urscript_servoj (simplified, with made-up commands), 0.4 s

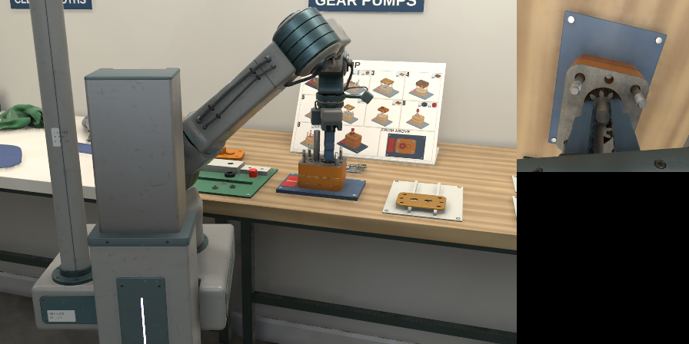R joints -69 -47 -95 110 -50 73 81, 330 -355 84, 0 0 -100, -100 0 0, 15. Torso joints 447. Camera -1068 -212 492, 95 2 -31, 2 -100 -1
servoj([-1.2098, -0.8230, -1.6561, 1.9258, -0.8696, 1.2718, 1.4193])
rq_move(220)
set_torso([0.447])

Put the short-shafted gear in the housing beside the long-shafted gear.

servoj([-1.2130, -0.8258, -1.6628, 1.9276, -0.8725, 1.2667, 1.4197])
rq_move(255)
